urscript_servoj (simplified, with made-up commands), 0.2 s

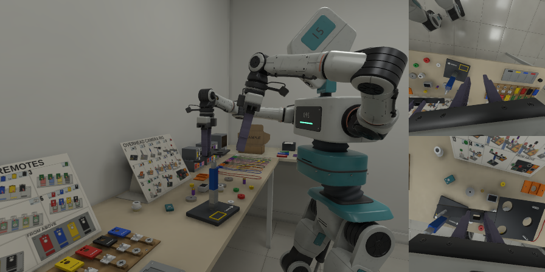R joints 95 22 -79 71 -90 103 74, 551 -133 220, 1 0 -100, -42 -91 0, 38. L joints 125 47 -102 104 -73 89 -137, 474 208 304, 22 -5 -97, 22 98 0, 38. Torso joints 355. Base. Camera 658 952 429, -9 -99 -12, -100 9 0
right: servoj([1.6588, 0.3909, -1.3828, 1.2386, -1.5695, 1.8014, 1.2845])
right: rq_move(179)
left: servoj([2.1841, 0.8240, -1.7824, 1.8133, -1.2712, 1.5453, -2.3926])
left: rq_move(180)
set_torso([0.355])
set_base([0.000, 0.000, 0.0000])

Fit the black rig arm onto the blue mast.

right: servoj([1.7356, 0.2722, -1.4274, 1.1614, -1.5094, 1.8069, 1.4146])
right: rq_move(200)
left: servoj([2.2079, 0.9133, -1.7850, 1.8245, -1.2035, 1.6650, -2.4599])
set_torso([0.352])
set_base([0.000, 0.000, -0.0001])
